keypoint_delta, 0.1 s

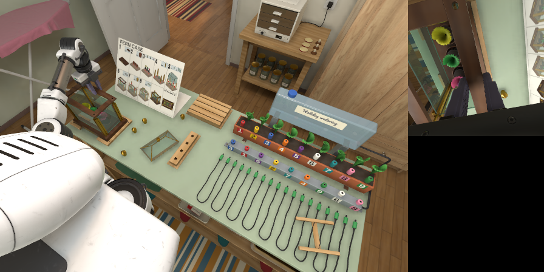R -494 712 736, 1 100 0, 52 -1 85, 23. Base. Camera 916, 1 83 56, 100 -1 0

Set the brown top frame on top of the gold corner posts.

R488507511510500519485500480 B500500500
